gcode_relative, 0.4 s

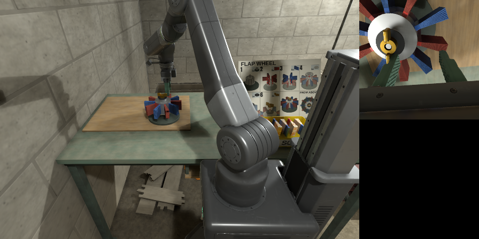R 316 -524 144, 0 0 -100, -2 -100 0, 61. Base. Camera 214 399 558, 4 -84 -54, -100 -3 -3

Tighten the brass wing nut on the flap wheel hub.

G91 G1 X24.9 Y23.9 Z-0.5 A-0.2 B-0.2 C5.8 S61.9
